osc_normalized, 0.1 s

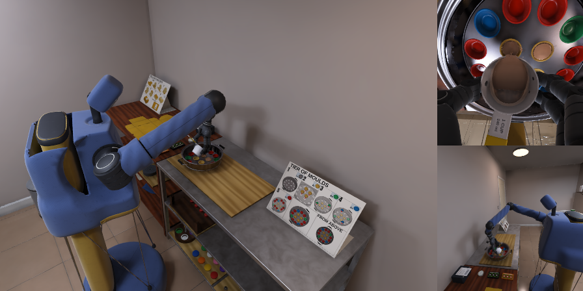R 656 208 97, -33 -8 -94, 23 -97 0, 71, tips 0 -49 177, 15 45 178, -15 43 178. Base. Camera 60 -1252 1093, 39 76 -52, 90 -44 2

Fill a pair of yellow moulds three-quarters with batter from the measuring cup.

[-0.004, 0.000, 0.000, 0.010, -0.045, 0.000, 0.26, 0.000, 0.000, 0.000, 0.000, 0.000, 0.000, 0.000, 0.000, 0.000, 0.000, 0.000, 0.000]
